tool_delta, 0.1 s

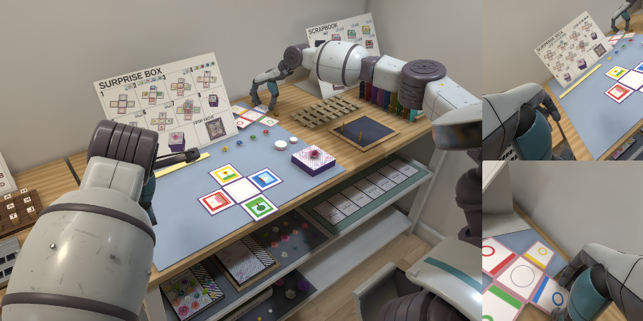R 92 705 1306, -3 100 -2, -83 -1 56, 41, tips 21 25 153, 29 86 154, 6 87 155. L -197 519 519, 0 100 0, 45 0 -89, 35, tips 23 -20 140, 23 -96 142, 9 -54 93. Base. Camera 1548, 0 61 79, 100 0 0

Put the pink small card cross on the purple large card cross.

R496499484500500500484t501515497i500493499m500493498 L500500500t500500500i500500500m500500500 B500500500
